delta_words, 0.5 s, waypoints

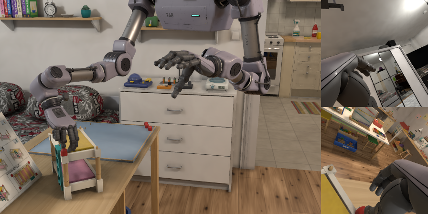R -319 469 1118, -2 100 -4, 75 -1 -66, 30, tips 14 25 124, 23 70 125, 5 70 125, -11 40 66, -27 38 59. L 20 202 949, -71 54 -45, 35 83 45, 96, tips 15 12 123, 26 -105 124, 5 -106 125, -16 -106 122, -40 -102 103. Base. Camera 679, 0 28 96, 100 0 0

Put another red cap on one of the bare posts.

R up 7 near 2 tipright 1 open 2t501498500i500500500m500499500r500500500l500500500 L right 1 B500500500
